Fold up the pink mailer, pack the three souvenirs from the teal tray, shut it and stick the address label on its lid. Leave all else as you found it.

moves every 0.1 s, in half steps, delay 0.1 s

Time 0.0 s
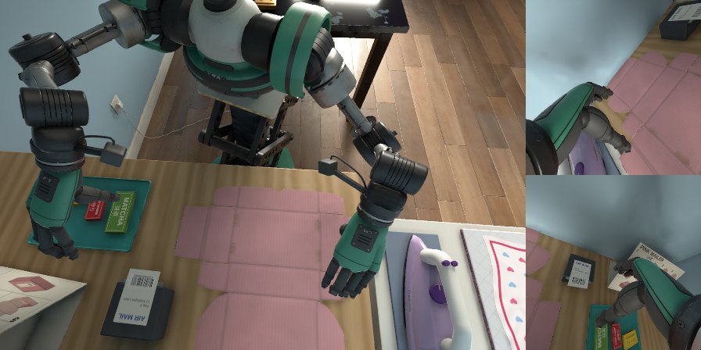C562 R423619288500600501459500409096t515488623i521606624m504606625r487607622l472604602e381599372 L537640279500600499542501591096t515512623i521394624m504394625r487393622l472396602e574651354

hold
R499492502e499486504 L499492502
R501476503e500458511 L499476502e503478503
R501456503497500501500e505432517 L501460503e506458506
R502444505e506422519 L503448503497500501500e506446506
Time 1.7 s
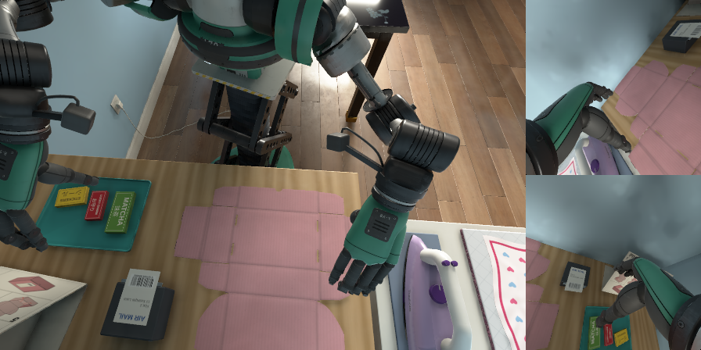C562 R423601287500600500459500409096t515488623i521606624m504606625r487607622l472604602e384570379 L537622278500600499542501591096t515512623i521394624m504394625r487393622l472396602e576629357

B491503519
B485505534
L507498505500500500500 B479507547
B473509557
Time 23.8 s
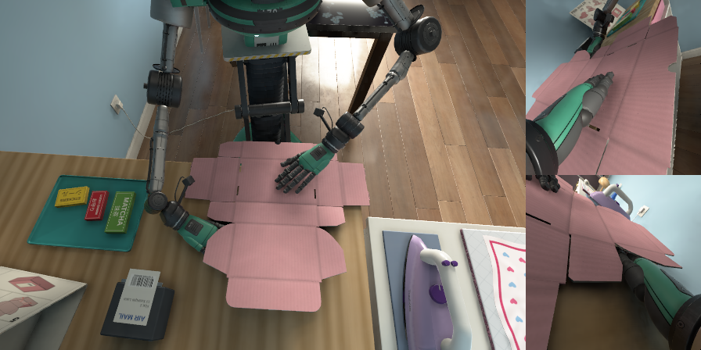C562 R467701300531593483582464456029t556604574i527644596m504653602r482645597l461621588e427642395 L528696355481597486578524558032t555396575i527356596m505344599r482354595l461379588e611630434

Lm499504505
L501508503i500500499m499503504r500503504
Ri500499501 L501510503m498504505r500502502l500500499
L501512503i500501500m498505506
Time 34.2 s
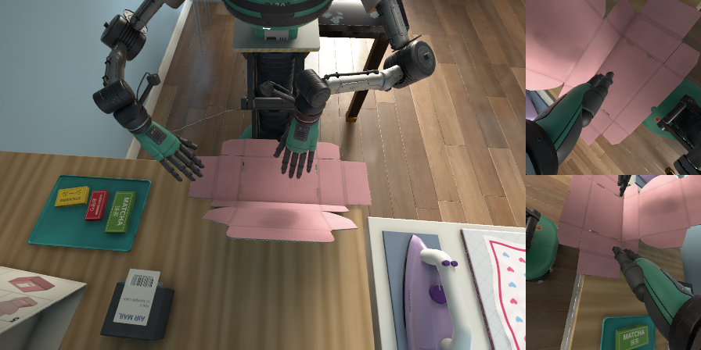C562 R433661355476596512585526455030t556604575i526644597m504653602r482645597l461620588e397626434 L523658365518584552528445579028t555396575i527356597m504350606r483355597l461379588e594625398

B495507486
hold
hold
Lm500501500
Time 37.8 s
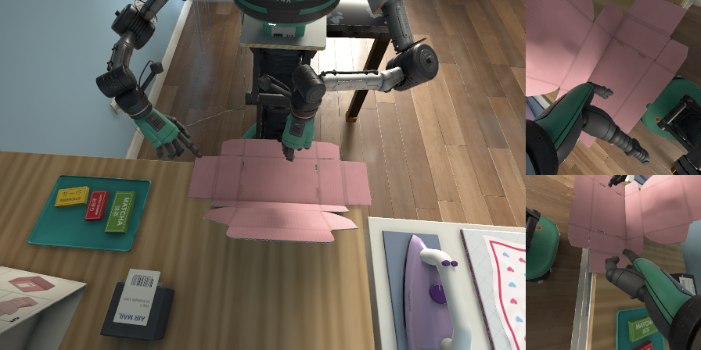C562 R431661362477596514583526450009t548585580i526644597m504576629r485571624l466553611e400626443 L521658367521584551533445577096t536532613i521394624m504393626r492477584l478475584e595625396

R487518429499500497500t498499502m500482493r502483493l505488494 L494560475490498503500r500499494l497500496
R486522410m500483491r502484492l503490494 L495572477491498501500r500499494l498500495
R486524408499498497500t499500501m500484490r502485490l501491494 L498566489r500498494l498500495
R488528415m501485489r502486489l500493494 L499550497497500501500r500498495l498499496
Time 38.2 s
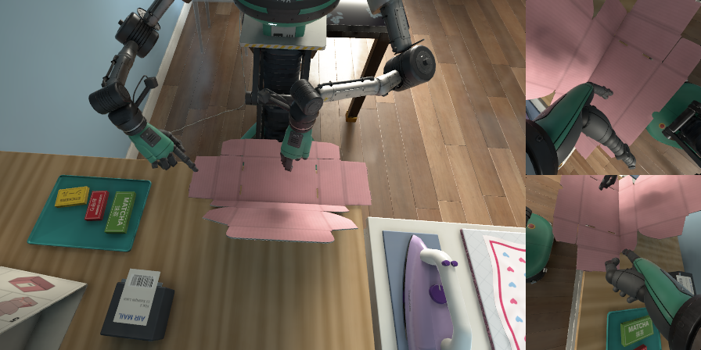C562 R428665347479597514583525451000t546584582i526644597m505549619r489546614l476539604e408627428 L520670362520586547533449580096t518531614i521394624m504393626r491475575l477475576e594628398

R494536423m501487488r502487488l500495495 L500534500r500498495l498499496
R505552434t501500499m501488487r502488488l501496496 L502516501r500498495l499499496
R513562447t502501498m500489486r501490487l501496495 Lr500497495l499498496
R511542470t503501497m500492488r501492487 L501502503r500497496l499498496
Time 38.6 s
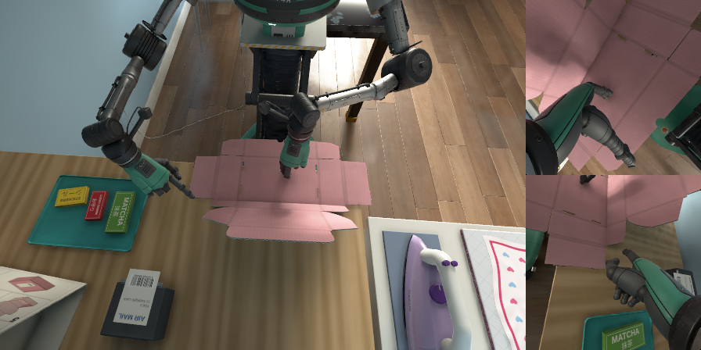C562 R428672333479597514584525451000t546584582i526644597m506534605r491531600l476532598e415626418 L520676362519587546533450580096t518531614i521394624m504394626r491472570l476475571e594630399

R504516489t500499500m500496490r501495490l501498496 Lm500499499r500497496l499498496
Rt492497505m500499492r500498492l499498496 Lm500498499r499497496l499498496
R499500502498500499500t487498507m500500494r500500493l498498496 Lm501497499r499497496l499498496
Rt486499505m500501494r500500494l498498495 L499502502m501497500r499497496l500497496
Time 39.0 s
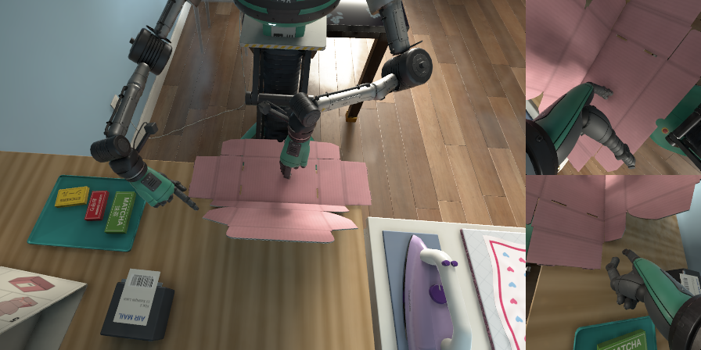C562 R429678329479597513584525451000t543584584i526644597m506527589r492523585l477527591e419626415 L520676362519587546533450580096t518531614i521394624m504394625r491467564l475472564e595630400

Rm500501494r500501494l498499495 L500506500r500496496l500497496
Rm500501494r500501494l499499495 L500510500m501497501l500497496
Rm500502494r500502495l499499495 L501512503r500498498l500497497
Rm500502495r500502495l499499495 L501514504m500495501l500497497
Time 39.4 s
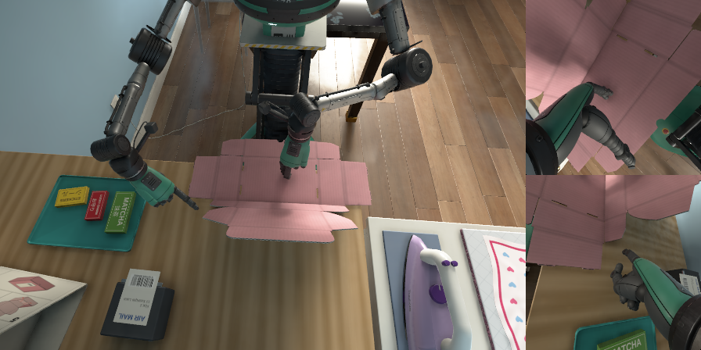C562 R429678329479597512584524451000t532583587i526644597m506528583r492524578l477526585e419626415 L520677361519587545533451581096t518531614i521394624m504395625r490463559l474469559e594630400

Rm500502495r500502495l499500495 Lm500493500l500496497
R501500498m500502495r499502495l499500495 L502516505m499491500
Rm500503495r499502495l500500495 Lm500489499
Rm500503495r500503496l500501495 Lm500486498
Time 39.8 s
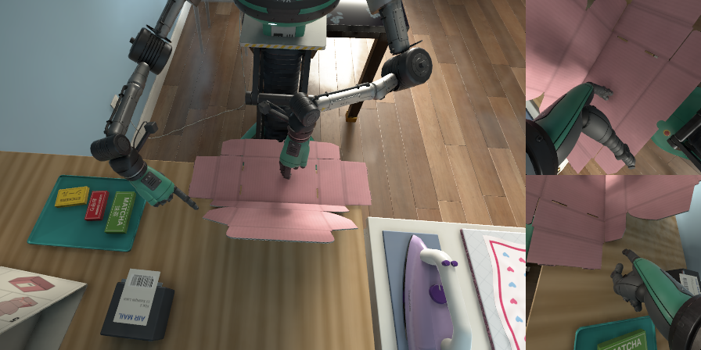C562 R429678329479597512584524451000t531583587i526644597m506530576r492527571l476525578e419626415 L520677361518588544533453582096t518531614i521394624m504397626r490462559l474464555e595630400

Rm500503496r500503496l500501495 Lm500484497
Rm500503496r500503496l500501495 L502516505m501482495
Rm500503496r499503496l500501495 Lm501481495
Rm500504496r499503496l500502495 Lm501481495
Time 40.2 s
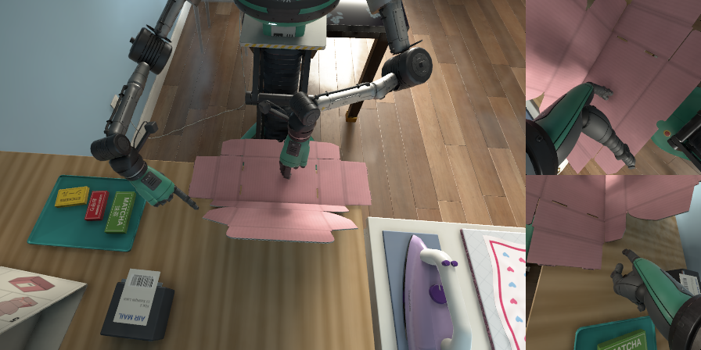C562 R429678329479597512584524451000t531583587i526644597m506534570r491531566l475526571e419626415 L520677361518588544533453582096t518531614i521394624m504396625r490462559l474464554e595630400

R503504497m500504496r499504496l500502496 Lm502483496
R518526496m500504497r500504497l500502496 Lm502484497
R537544496r500504497l500502496 Lm502486498
R554532498l501503496 Lm502488498
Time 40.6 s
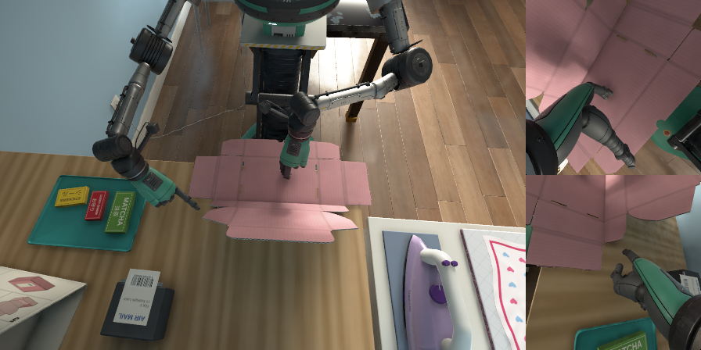C562 R431680329479597512584524451000t531583587i526644597m506540564r490535560l475528565e420627415 L520677362518588544533453582096t518531614i521394624m504395624r490462559l474464554e595630400

R559506502l501503496 Lm502490499
R540484519500496500500l501503496 Lm502491500
R522472533500490500500i501500500l501503496 Li499500500m502492500
R517468540500482500500i502500500l500503497 Lm502493501
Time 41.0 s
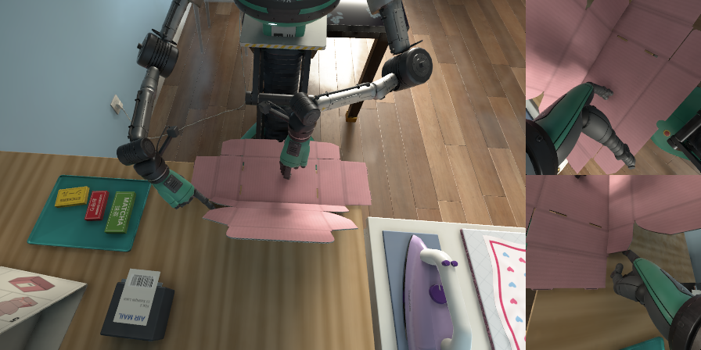C562 R441682331479597512584524452000t531583587i526643597m506541564r490538559l476532559e422630416 L520677361518588544533453582096t518531614i521395624m504396624r490462559l474464554e595630400

R526468541500476500500i503500500l500504497 L501516504i498498499
R539474533501480498500i503500500 Li498497499
R551484523503488499500 Li499496498m502491500
R558492510i502500499l500501499 Li500495498m502490499
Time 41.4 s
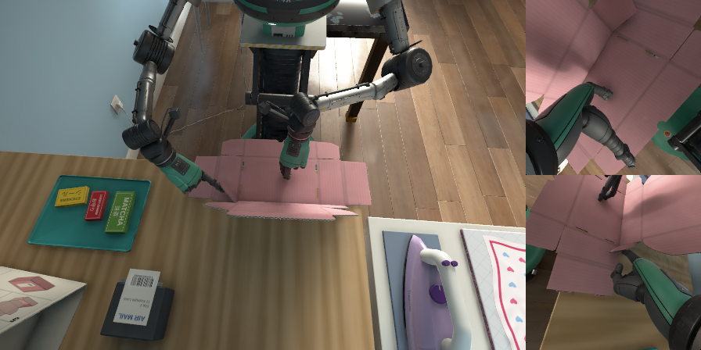C562 R448675340478597508590524465000t531583587i527643597m506541564r490538559l476536555e418632421 L520677361518588543533453582096t518531614i520395624m504398625r490462559l474464554e595630400

R560500498i501501498 Li501494498m502488499
R560506488500498500500i500502497 L502516505i502498500m502487498
R555514477i499503497 Li503501501m502487498
R547520470i498503497 Li503505502m501486498
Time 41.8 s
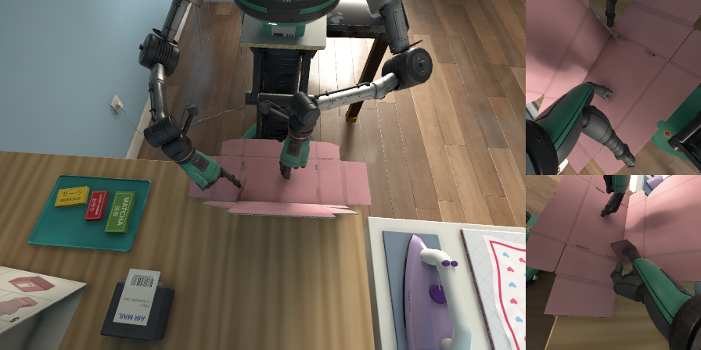C562 R461675340477597508591524466000t531583587i528643597m506541564r490538559l476537554e424633418 L520677361518588543533453582096t517531614i521392623m504397625r490462559l474464554e595630400

R539524467i497502499 Li503508503
R526522469i497500500 Li500504501m500486497
R516520474i498498503 Li498498499m500485497
R509516482i500496505 Li498495498
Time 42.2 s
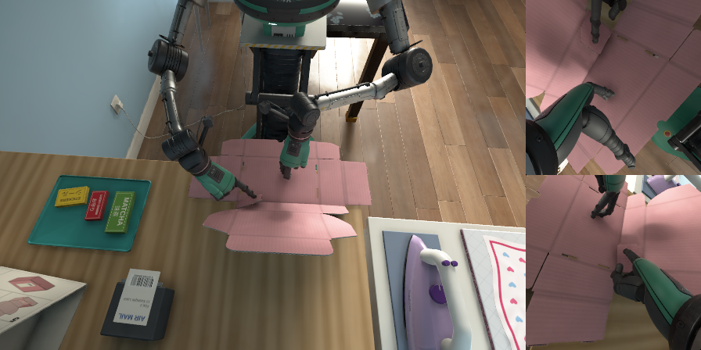C562 R468680334477597509591524467000t531583587i525645595m506541564r490538559l476537554e430633413 L520677361518588543533453582096t518531614i523400626m504397624r490462559l474464554e595630400

Ri503495505 Li499493498m500488499
R493494508i505499501 Lm500489499
R481480523i505502497 L501516503m500491500
R467472533i503503495 Li499493497m500492500
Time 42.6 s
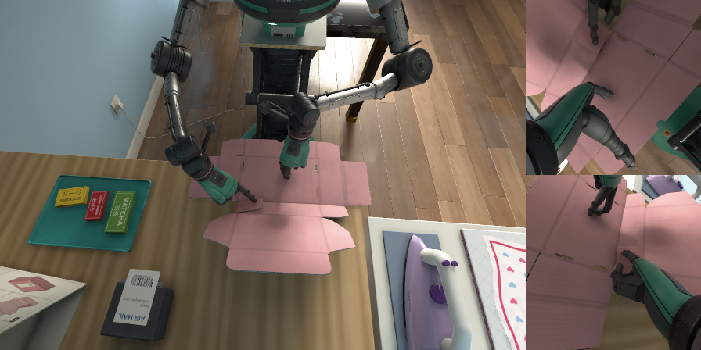C562 R469681333477597508591524467000t531583587i528641599m506541564r490538559l476537554e431633412 L520677361518588544533453582096t517531614i521398625m504396624r490462559l474464554e595630400

R453474536i500505493 Li499490496m501493501
R441482528i497502497 Li499488495m501494501
R434488519i497499501 Lm502495501
R432488518502506501500i497497504 Li501490496m502494501
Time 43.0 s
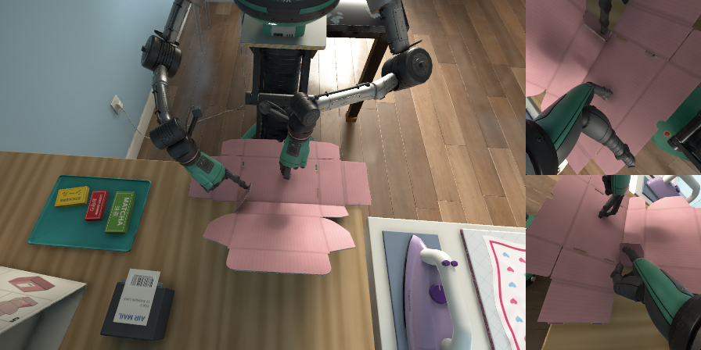C562 R458675341477597508591524466000t531583587i529646593m506541564r490538559l476537554e420633421 L520677361518588543533453582096t517531614i520394624m504397625r490462559l474464554e595630400

R431482526502514501500i499498503 Lm503494501
R431472543500522500500 Li502493497m503493501
R436466553501526498500 L502518505i502496498m503491500
R459476536502518501500 Li501498499m503489499
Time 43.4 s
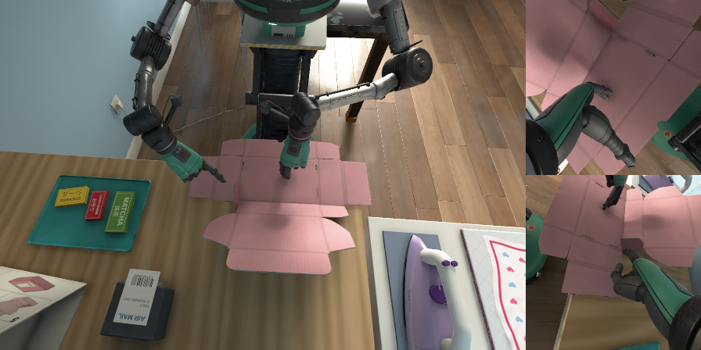C562 R445671347478597510588524458000t531583587i527643596m506541564r490538559l476537554e412632428 L520677361518588543533453582096t517531614i521392623m504398625r490462559l474464554e595630400

Li500504502m502486498
L502516505i499508503m501485497
Lm500483496
Li499508503m500482496
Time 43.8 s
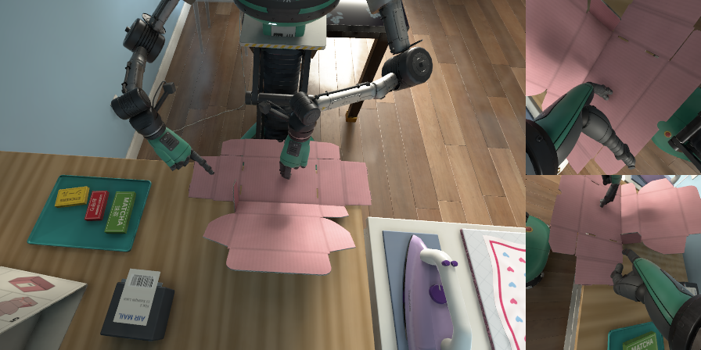C562 R440668352479597512584524451000t531583587i527643597m506541564r490538559l476537554e408631433 L520677361518588543533453582096t517531614i522393624m505397625r490462559l474464554e595630400

L501516504i499508502m499482496
R499502497 Li499503501m499483496
Li500494498m499485497
Li501489497m500487498
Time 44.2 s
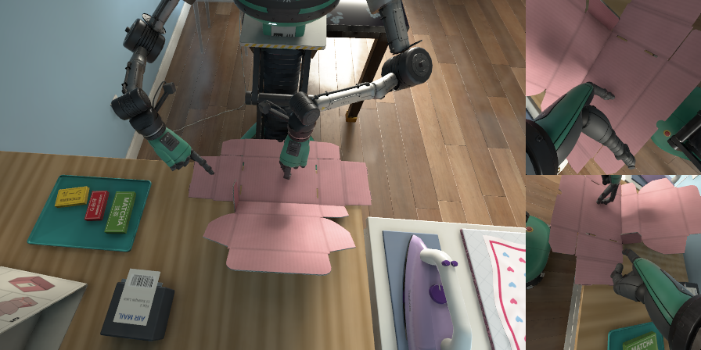C562 R439668352479597512584524451000t531583587i527643597m506541564r490538559l476537554e408631433 L520677362518588544533453582096t517531614i520404627m504396624r490462559l474464554e595630400

Lm501490499
L503516503i501493498m501492500
Li501489496m502494501
R507510517498502495500 Li502486495m502496502
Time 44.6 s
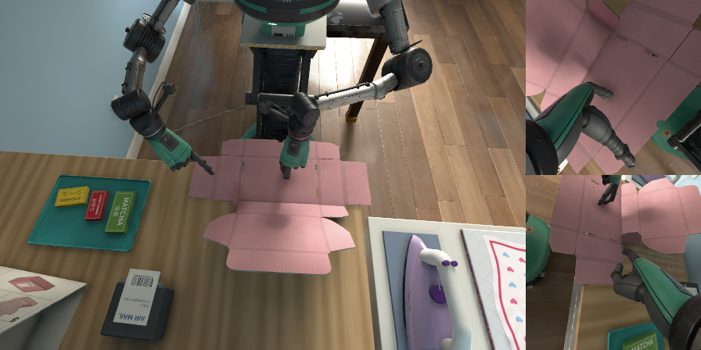C562 R440668352479597512584525451000t531583587i527643597m506541564r490538559l476537554e408631433 L520677362518588544533453582096t517531614i521399626m504396623r490462559l474464554e595630400

R518524555490506486500 Li502486494m502498502
R524532585486508480500 Li501485493m502498502
R527534597487506478500 Li500487494
R529534597487506478500 Li499490495m501496502
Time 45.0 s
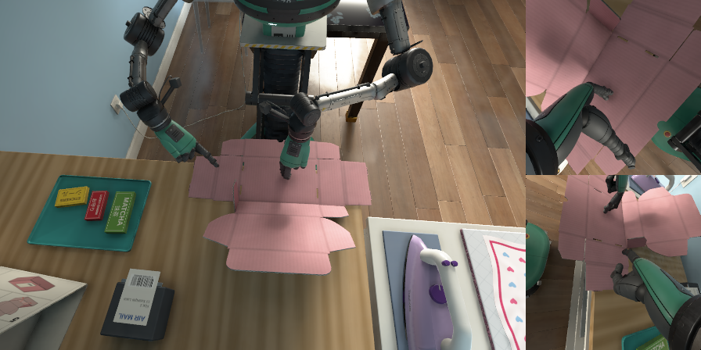C562 R443672362487599507584514447000t531583587i527643597m506541564r490538559l476537554e404633447 L520677361518588543533453582096t517531614i522392623m504398625r490462559l474464554e595630400

R531534596487506478500 Li498496498m501494501
R532538594488506479500 Li497503501m501492500
R533540593488506479500 Li498505502m501489499
R542544583490510481500 Li498504502m502486498
